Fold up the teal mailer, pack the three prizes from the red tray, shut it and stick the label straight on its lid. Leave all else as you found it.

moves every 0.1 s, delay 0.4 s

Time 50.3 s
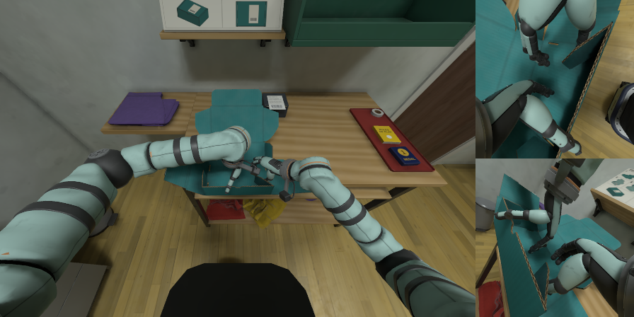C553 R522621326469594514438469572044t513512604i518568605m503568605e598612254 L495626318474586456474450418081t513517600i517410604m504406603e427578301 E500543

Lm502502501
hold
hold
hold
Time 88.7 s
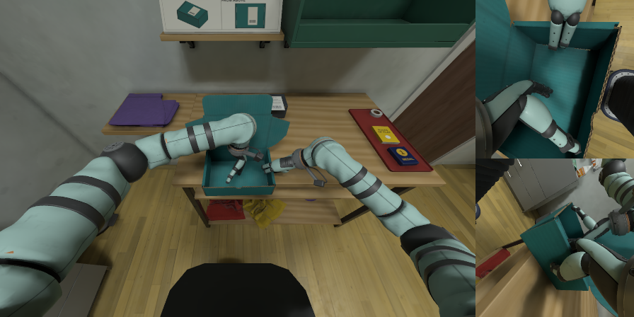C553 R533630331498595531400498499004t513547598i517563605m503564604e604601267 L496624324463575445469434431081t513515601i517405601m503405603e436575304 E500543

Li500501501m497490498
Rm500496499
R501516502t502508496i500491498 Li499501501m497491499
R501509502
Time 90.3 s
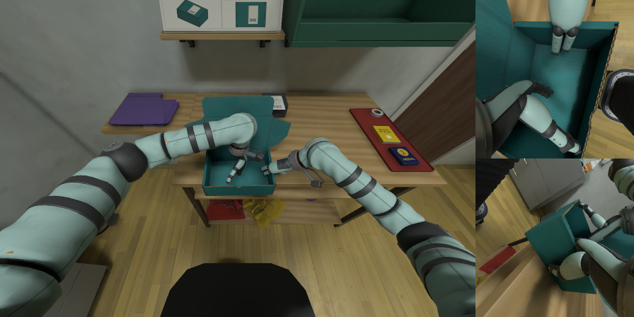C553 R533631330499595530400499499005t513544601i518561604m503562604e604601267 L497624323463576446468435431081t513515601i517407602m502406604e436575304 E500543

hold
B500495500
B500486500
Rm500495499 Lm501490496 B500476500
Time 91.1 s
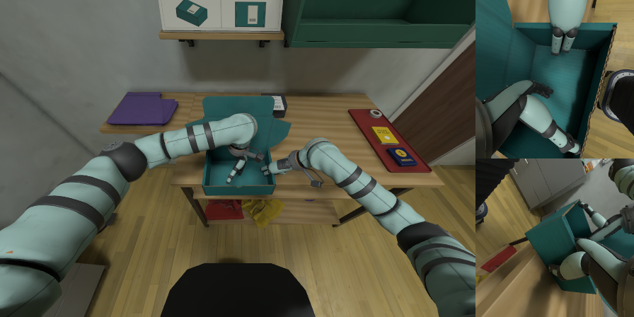C553 R534631330500595530400500499005t513545601i518562604m503563605e606601266 L498624323463576446468435431081t513515601i518407602m502405604e438574303 E500543

B500439501
Lm504494499 B500436500
B500434500
Lm504495499 B500433501
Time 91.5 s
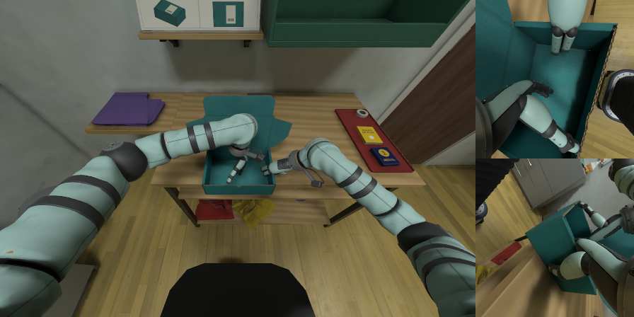C553 R533631330500595530400500499005t513545601i518562604m503562605e605601267 L497624323463576446469435431081t513515601i518407602m502404602e437574303 E500543

L501501498i500500499 B500434501
Lm504495499 B500436501
Li500499499m504495500 B500440500
Rt500507496 Li500499500 B500446500
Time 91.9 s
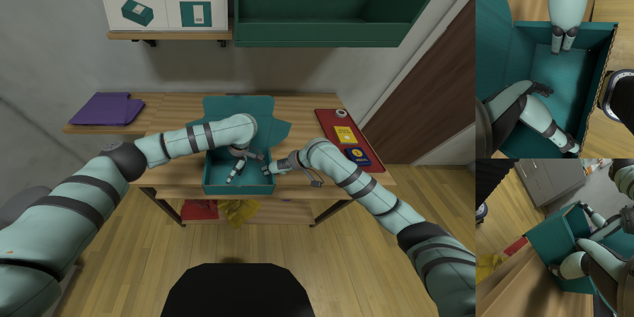C553 R533631330499595530400500499005t513545601i518562604m503562605e604601267 L497624323463576446469435431081t513515601i518407602m502405602e436574303 E500543

B500453500
B500461501
Lm502494499 B500469501
Lm501494499 B500479500
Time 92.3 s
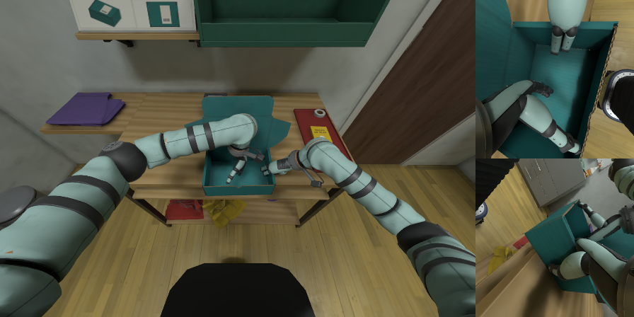C553 R532631330499595530400499499005t513545601i518562604m503563605e603601267 L496624323463575446469435431081t513515601i518406601m504406603e435574303 E500543

B500489500
Lm500494499
hold
hold
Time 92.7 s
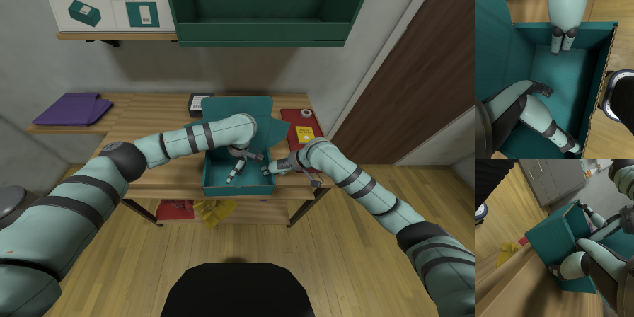C553 R532631330499595530400499499005t513545601i518562604m503563605e603601267 L496624323463575446469435431081t513515601i518407602m505406603e435575303 E500543

Rt501508496i500490499 Lm499495499
Lm498495499
hold
Lm498495498
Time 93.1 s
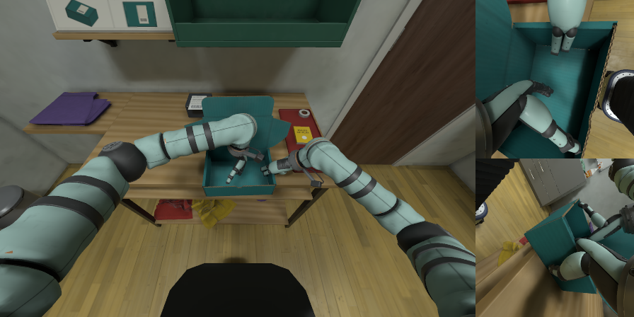C553 R533631330499595530400499499005t512544601i518561604m503562605e604601267 L497624323463576446468435431081t513515601i518407602m506405603e436575303 E500543

hold
Lm497496499
hold
R499500499500499500500t501504498i500495499m500498499 L499499500
R499501498500498499500t500499500i500499500m500499500 L499499500498499501500
R499502498501498498500i500501500m500501500 L499500500497499501500m498496499
Rt500499500i500502500m500502500 L498500500497499501500
R498494499498499499500t500498500i500502500m500503500 L498501499497499502500
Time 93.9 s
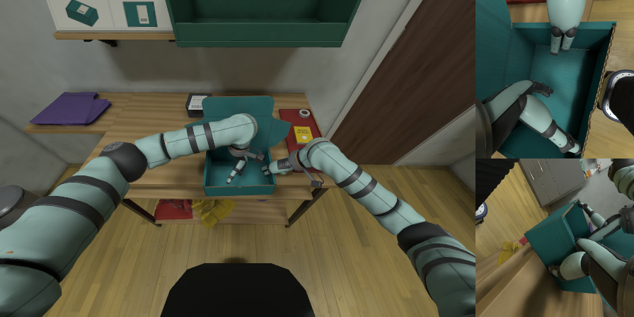C553 R533631330499595530400499499005t512544601i518561605m503562605e604601266 L497624323463576446468435431081t513515601i518407602m504405603e436575303 E500543

R496482500493500499500t500497500i500503500m500503500 L497501499497498502500
R495468502488500499500t500483502i500508500m500508500 L497502499496498502500m498497500
R495459502484500500500t500469502i500513500m500513500 L497503499496499502500m498497500
R499458503482503501500t500467502i500516500m500517500 L497503498496499502500
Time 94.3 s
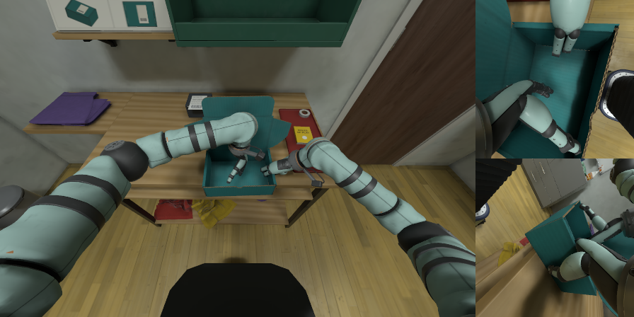C553 R533631330499595530400500497009t512542601i518563605m503563605e604600267 L497624323463573443470432433081t513515601i518407602m503406603e437574303 E500543

R503464504482507502500i500510500m500511500 L497503498495499502500
R509474504484513503500i500503499m500504500 L497503498495499502500i500497499m500495500
R514486503486519505500i500498500m500498500 L497504498495498502500m501494499
R517492503487522506500i500496500m500496500 Li500495498
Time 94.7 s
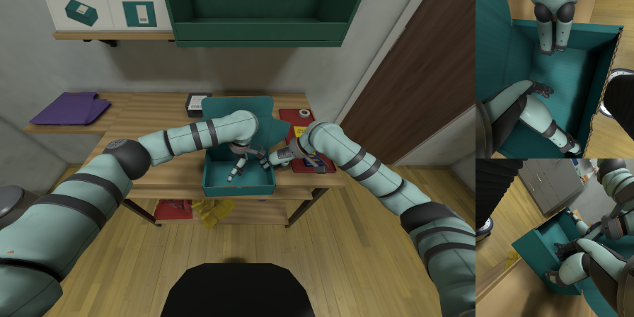C553 R531617330499599511400499497041t512521604i518574606m503574605e604587279 L497624323463570440472429435081t513515601i518409603m502407603e439573304 E500543

R518494503487523506500i500496500m500496500 Lm501493499
R517494503487523506500m500496500e513499487 Li500493498m502492499
R517494503487523506500i500498500m500496500e512499486 Li500493497m502492498
R517494503487523505500 Li500492497
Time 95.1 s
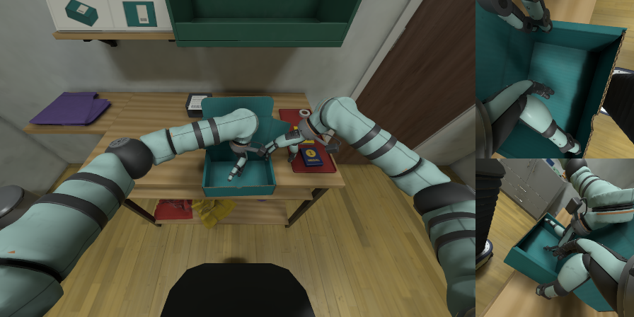C553 R536608331492599488402495521063t512504604i518579605m503580605e609580279 L497624323463567436474426438081t513515601i518410603m502409604e440572304 E500543

R517494503488523505500m500499500 Li500491496m502491498
R518495503488523506500
R518495503488523506500 Li500491496
R514495506489523507500 Li499490495m503491498
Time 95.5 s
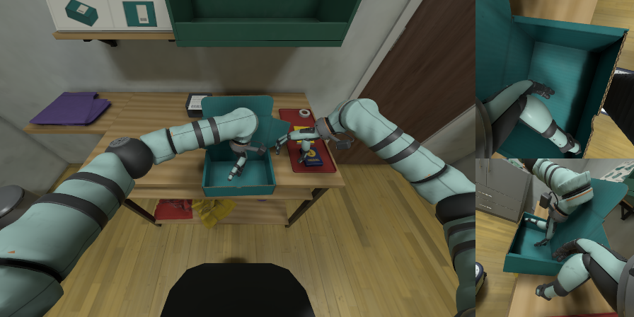C553 R544605332476593474416494555059t512504604i518575605m503576605e615579272 L497624323463567436475426437081t513515601i518410603m503408604e440572304 E500543

R509496512490523508500 Lm503490498
R505498517492523510500 Li499489495
R503500520494523511500 Li499489495
R497501521496522511500 Li499489495m503490497
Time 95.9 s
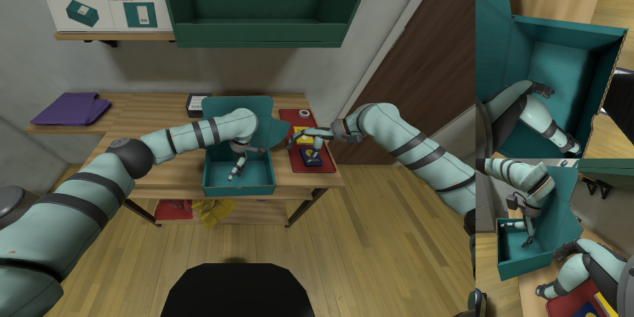C553 R551603334458585469441500581059t512504604i518575605m503575605e621576266 L497624324463567436475426437081t513515601i518410603m503408603e440573304 E500543

R489502521497519509500 Li499488494m503489497
R477503516497513506500
R462504509499506503500 Lm504489497
R464503503500502501500 Li499488494
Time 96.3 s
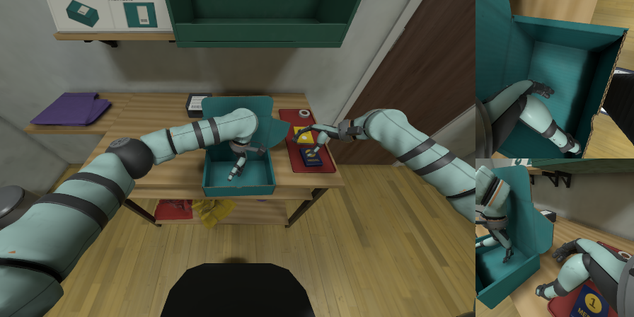C553 R553602342435573478472504596059t512504604i518575605m503575605e621578264 L497624324463567436475426437081t513515601i518409603m503407603e440572304 E500543

R481500501 Li498487494
hold
hold
Li498487493m504489497
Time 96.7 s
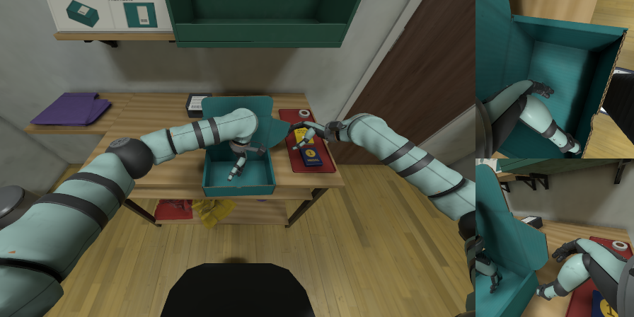C553 R541604348427567487487505599059t512504604i518575605m503575605e616581270 L497624324463567436475426437081t513515601i518409602m503407603e440572304 E500543

Li498486493
R499500497
R499500482
R499500467
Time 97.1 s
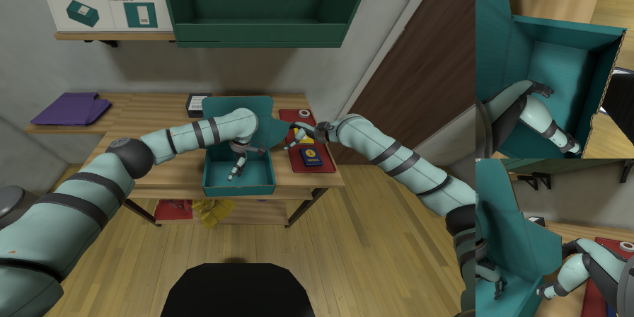C553 R539604348427567487488505599059t512504604i518575605m503575605e616581270 L497624324463567436475426437081t513515601i518408603m503406603e440572305 E500543

R493501464 Li499486492m502489497
R484500470500500500500e504505489
R475498482i500494500
R468496495i500492501 Lm501489498
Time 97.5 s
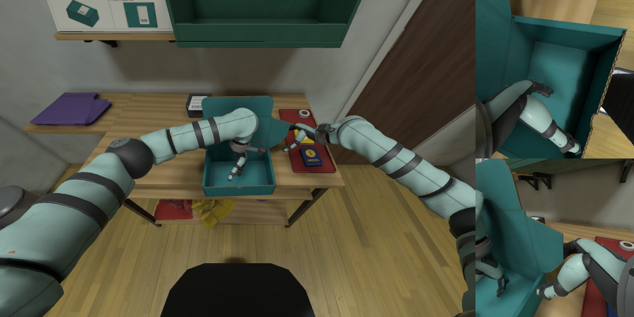C553 R539604343427567488488505599059t512504604i518575605m503575605e620580265 L497624323463567436474426437081t513515601i517408602m504406603e440572304 E500543

R467493508i501492501
R470492516i501494501
R481495513 Li501487494m501489497
R496498503i501500500 Li501488494
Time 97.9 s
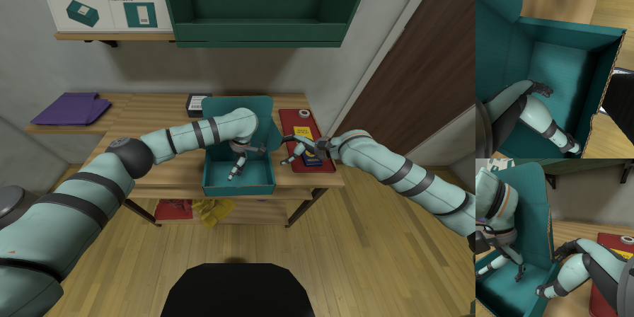C553 R531604332427567489489505599061t512504604i517579604m503575605e618583265 L497623324463567436475426437081t513515601i517407601m504406603e440572305 E500543

R517501490i500503500
R535503479
R539501470i500505499 Li501489494
R533498467 L498506498497500502500i502489494m500489496
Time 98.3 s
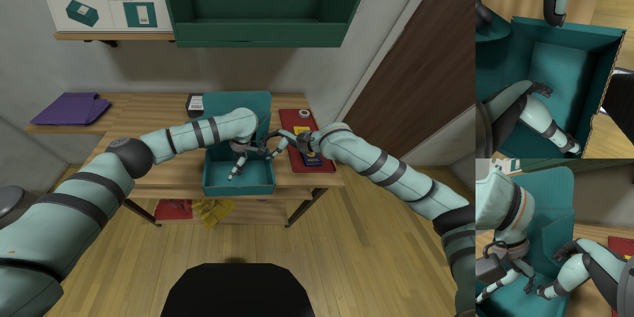C553 R522602337427567488489505599056t512504604i517571606m503574605e613585272 L497623324463567436474426437081t513515601i517406601m504406604e440572304 E500543

R519498478i500501500
Li502489495
Lm500490497
Li503490496
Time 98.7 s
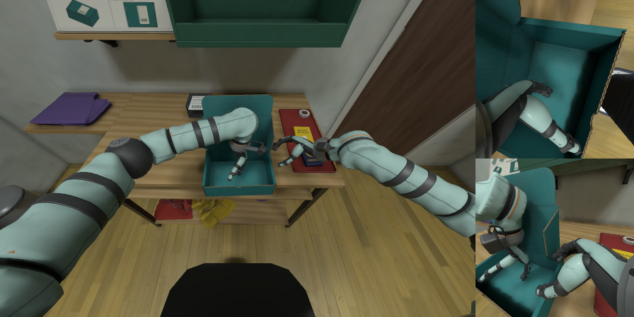C553 R536602327426567488489505599058t512504604i518575605m503575605e625577256 L497623324463567436475426437081t513515601i517406601m504406604e440572305 E500543

R500499500 Lm499491497
Li503490495
Rt500495500i500505500m500505500 L496497496502500500500t500494503i501504503m499504502
Rt500490500i500510500m500510500 L494482493510500496500t500489503i501512503m499511502
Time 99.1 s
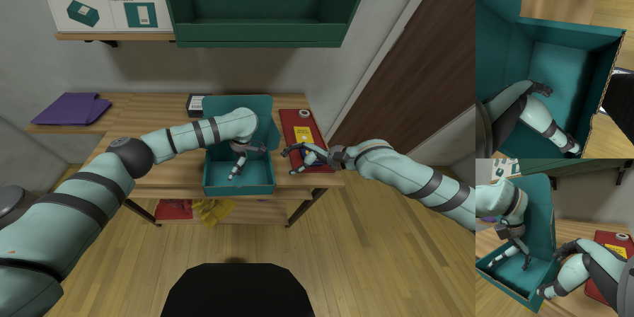C553 R539602323426567488488505599059t512504604i518575605m503575605e627576254 L497623324463567436475426437081t513515601i517406602m504405603e440572305 E500543

R492497499499497495500t501485498i500514498m500515499 L491471491517500492500t500488503i500516504m499514502
R480494496497493486500t501486497i500513496m500514498 L488472489520499490500t500491501i500510502m500512501e462496495
R472493495496490479500i500508497 L479476491518497487500t500496501i500507501e455505488
R470495496496489477500 L465479496513495483500t500499500i500506500m500506500e443511479
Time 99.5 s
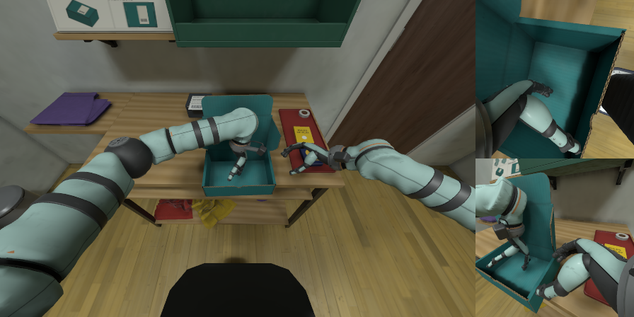C553 R539602322426567488488505599064t512501604i518578606m503578605e627575253 L496622322464570439474430434081t513512602i518406602m504406604e435571304 E500543

R471497498497488477500 L454481500510494479500m500505500e434515468
R472500499498487477500 L449482502508494478500t500497500m500504500e433517456
R473502498499487478500 L447484504505495477500t500495500e439517448
R473503497499487478500 L447487507503498476500e448517443
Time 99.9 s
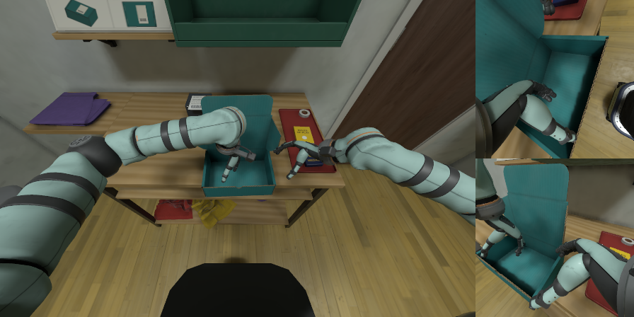C553 R531601321445580477479513597081t513486602i518593602m503593603e620571270 L490612320480590461466456417069t513502605i518422605m503420605e414572299 E500543

R474505498499487478500 L448491512503500475500i500503500m500502500e460518444
R474505499499487478500 L449493517502501475500t500492501i500506501m500504500e474518452
R475506499497488479500 L457496520501498477500t500499500i500499500m500500501
R478508500495489481500 L469498522500491480500m500499500
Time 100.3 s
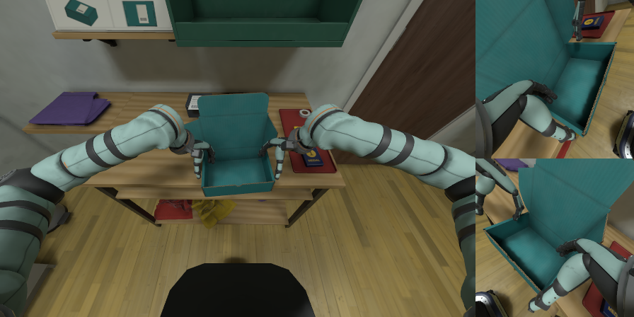C553 R521602320480592467468526591081t513485601i518593602m503593603e604565289 L470605322515594470461478411061t513498605i518425605m503425605e387579277 E500543

R483512501491491483500 L482499522498484483500i500497500
R489517503486495486500 L493499521497479486500i500499500
R495524505484498490500 L502500521497478489500
R498533505486499493500 L510502520497481491500
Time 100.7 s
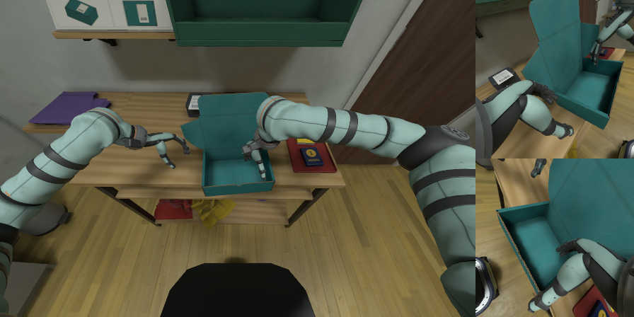C553 R511605320518591463462542583081t513485601i518593602m503593603e583558302 L451602330548583473459495409055t513494605i518427605m503426606e380586261 E500543

R499534504489500495500e476526498 L522503516498487493500
R499527503490500495500 L537503510499493497500
R500516501493500497500 L535501505500497499500
R500506500497500499500 L518500501
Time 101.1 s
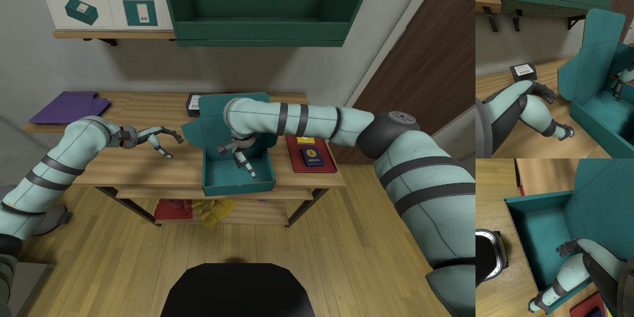C553 R507614321538576446467565568081t513485601i518593602m503594603e568560305 L450602340570570487486496401058t513496605i518425605m503425605e383591259 E500543

hold
R503504497i501504498m501503499
R503504497i502505498 L501499500
Ri502506498m501504499 L500499490500499500500e498505493
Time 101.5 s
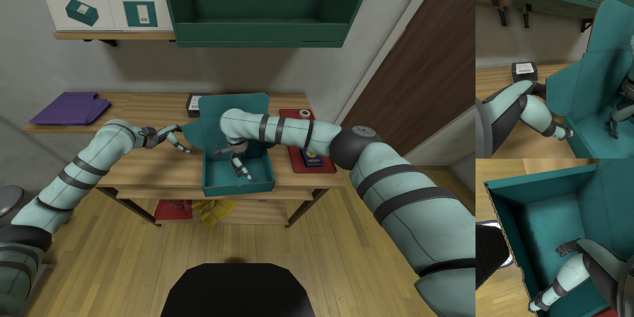C553 R506624323542566437471575559081t513485601i517590603m503592604e561566305 L462604345574567493495495400058t513496605i518425605m503425605e389595265 E500543

Ri502507497 L497500472500495500500e490507477
Ri502508497m501505499 L501500463500494500500e489507473
Ri502509496m500506499 L513500466e496507482
Ri502510496 L523499478i500504500e506508497
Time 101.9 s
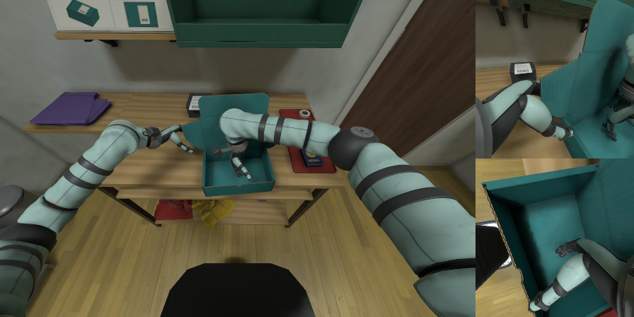C553 R506624324542566438471575560081t513485601i517589603m503591603e561566305 L462604344574567493495495400058t513496605i518425605m503425605e388596264 E500543

Ri502511496m500507499 L531496492i500507501e515508512
Ri502512496m500508499 L534494505i501508501e520507524
L532492517i502508501
Ri502513494m500509498 L523494518
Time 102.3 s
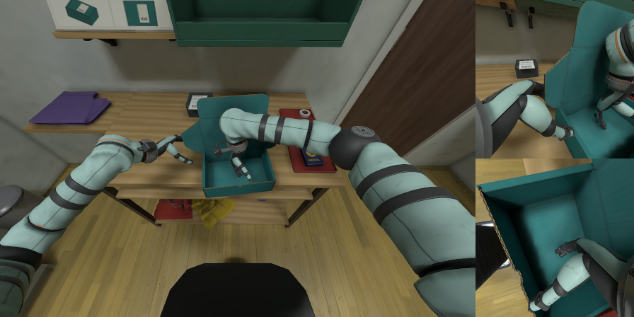C553 R506624323542566438471575560081t513485601i517589603m504591603e561566305 L465604331574567498502495400061t513496605i517420605m503425605e387599256 E500543

Ri503514493 L512496510i502500500
Rm499509498 L495499496i501498500m501498500
Ri503515492 L475502480i500497500m501497500
Ri502515491m499509498 L465502468
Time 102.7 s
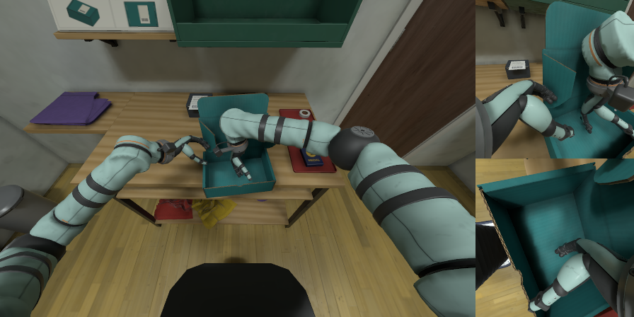C553 R506624324542566438471575560081t513485601i517589604m504592603e561566306 L477602335574567498502495400056t513496605i517429605m503426605e394600266 E500543

Ri502516491m499510498 L467499462i499497500
Ri502516490m499510498 L477498468
Ri503516489m499510498 L491498485i500499500e491496483
Ri503515489 L499499497m500501500e499500497
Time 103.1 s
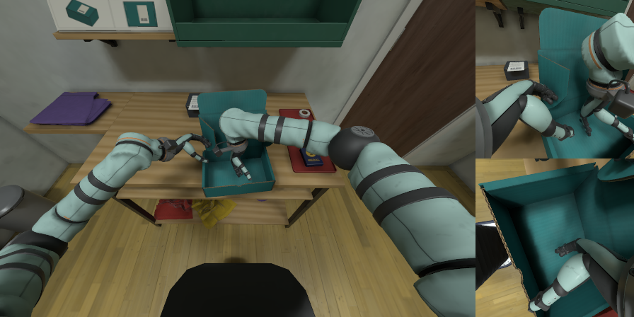C553 R505623323542566438470575560081t513485601i518590604m504592603e561566305 L471602330575567498502495400057t513496605i518427606m504425605e386599257 E500543

Ri503513490m499509497 Le500500501
Rm499510497
Ri501509495
R502503499500500500500i501509497m499512497 L500497500t500498500i500502500m500503500
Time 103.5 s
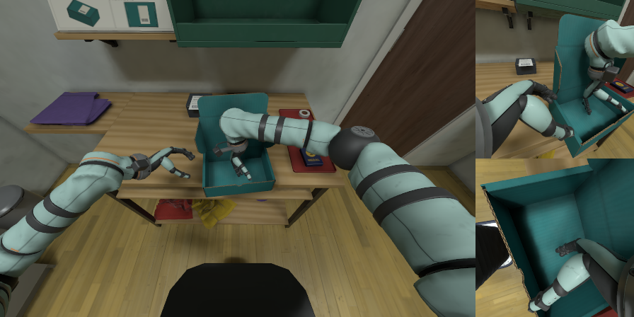C553 R506623324542566438471575560081t513485601i518593602m504593604e561566306 L463602320575566498501495400059t513496605i518425606m504425605e381596248 E500543

R501498503507496503500i501508498 L494488501500500501500t500492500i500507500m500508500
R500493508515493508500i501507499m499513497 L488479502500500503500t500489500i500511500m500510500
R501496510520494511500i500504500m499510497 L487475505501499504500t500498500i500501500m500501500
R503502509522495512500i499494504m500498500 L489475507502499505500t500492499i500505499m500503499
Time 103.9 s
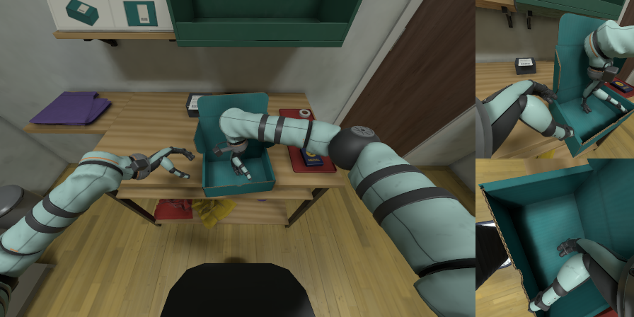C553 R506624323542566438470574560081t513485601i519595598m504592603e561566305 L463602320575567497501495400058t513496605i518425606m504425605e381596248 E500543

R504505508522493512500i498492505m501492502 L491478512503499508500t500498500i500504500m500503500
R504507508522489510500i499492504m501491502 L492481518503498511500t500500499i500501500m500501500
R503508508521486508500 L493483522503497513500t500493499i500505499m500503500e504482528
R503508509520484506500m500497501 L494484524503497513500t500499500i500501500m500502500
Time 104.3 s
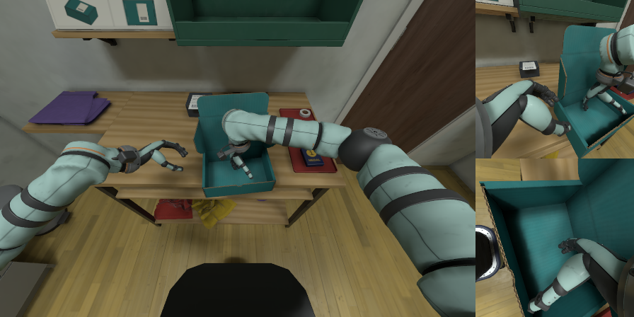C553 R506623327537584460457554572081t513485601i519602597m503604600e572569303 L458593321572570499502496400044t513489605i518432606m504432605e376586250 E500543

R503508511517486505500 L495484525504497514500t500495500i500504500
R502507512513490504500 L495484526504497515500t500502500i500499500
R501504510507494502500 L495484526504497515500t500502500i500499500
R501500509503498501500 L495484525504497514500
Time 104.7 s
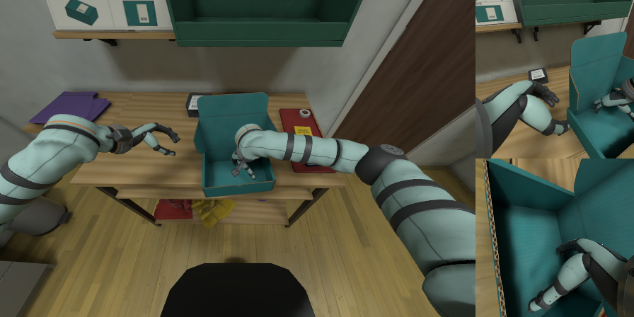C553 R506627333528596495438522575081t513485601i518593602m503595603e581578298 L453586330559581504505501400035t513483604i518437605m504436605e376577261 E500543

R501499511 L496485524504497513500
R501499512 L498485523504497513500
R500499513 L502485521504497512500
R500499514 L507485517503498510500
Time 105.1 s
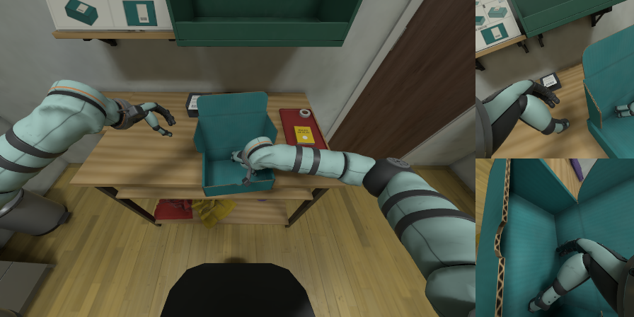C553 R506630338523596514427508568081t513485601i518593602m504593603e584581295 L450580342539591511509508401035t513484604i518437605m504437605e380569273 E500543

R501498513m500501500 L513485513502499507500
R501498511 L519486510502499504500
R501499507 L524486506502499502500
R501499503 L525487503501500501500
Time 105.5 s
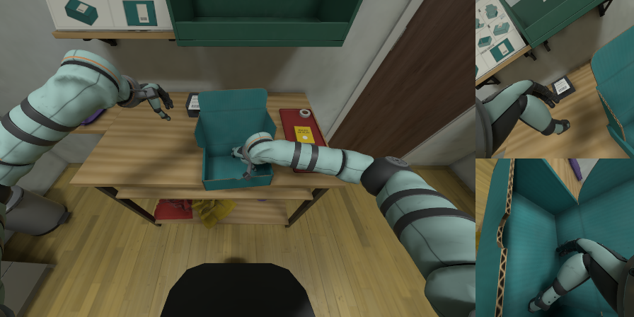C553 R506630344523596514428507569081t513485601i518593602m504593603e582580296 L449574352521596517511515402035t513485604i518437605m504437605e387563282 E500543

L516491501
L506496499
hold
hold
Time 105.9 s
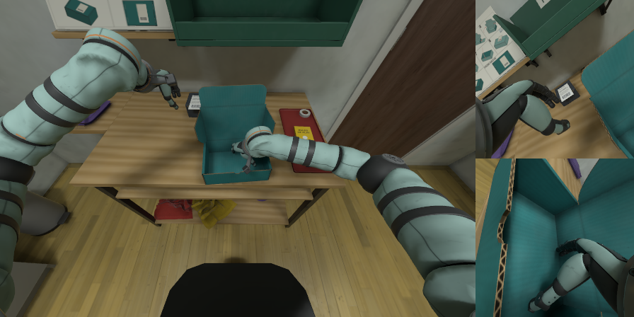C553 R507630348523596514428507569081t513485601i518593602m504594603e581579297 L458569357515597519511517402035t513485604i518437605m504437605e395560291 E500543

hold
hold
R501498499
R502498498
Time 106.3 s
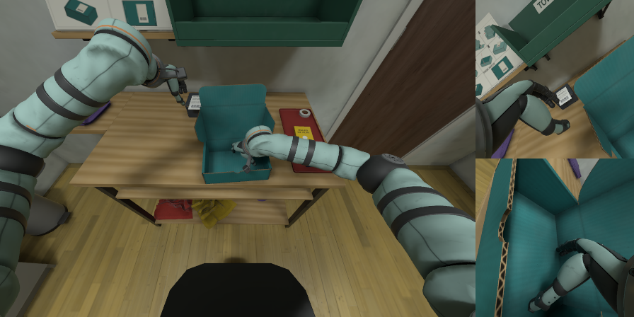C553 R506630349523596514428507569081t513485601i518593602m504594603e581579297 L460567357515597519511517402035t513485604i518437605m504437605e396559291 E500543

hold
hold
Le504505502
Le510518504
Le520532506
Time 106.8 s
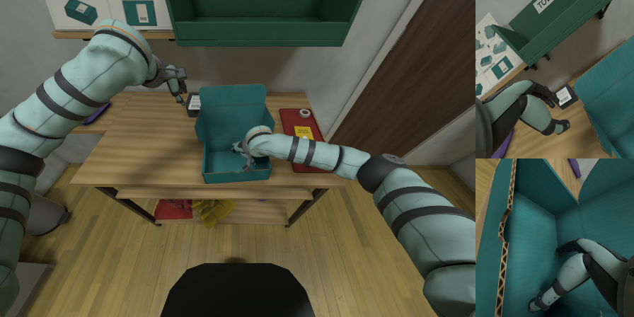C553 R507630348523596514428507569081t513485601i518593602m504594603e581579296 L460567357515597519511517402035t513485604i518437605m504437605e396559291 E500543

Le528540506
Le533540506
Le538538505
Le542534503
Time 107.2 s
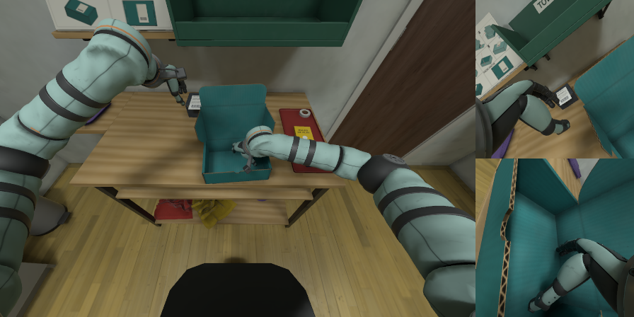C553 R507630348523596514428507569081t513485601i518593602m504594603e581579297 L460567357515597519510517402035t513485604i518437605m504437605e400566293 E500543

L501498499e546530502
Le535520501
L501499498
hold
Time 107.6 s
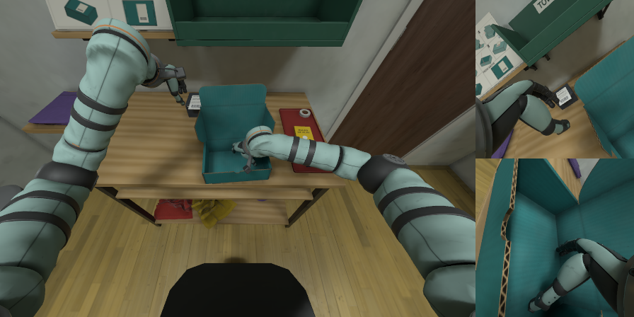C553 R507630348523596514428507569081t513485601i518593602m504594603e581579296 L460567357516597519510517402035t513485604i518437605m504437605e416583294 E500543

hold
Re497509497 L500498499
R500498498e494523490
Re491533486
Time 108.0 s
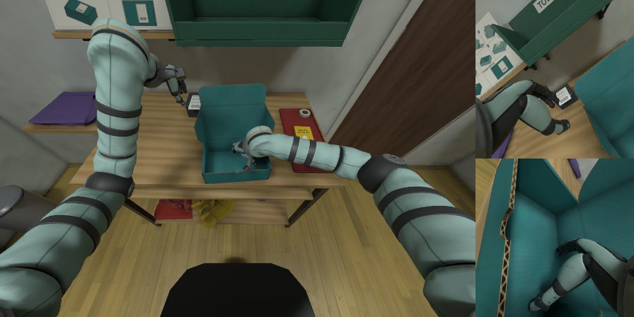C553 R507630348523596514428507569081t513485601i518593602m504594603e581579296 L460568357516597519510517402035t513485604i518437605m504437605e424588294 E500543

Re487535483
Re484534482
Re483527484
hold
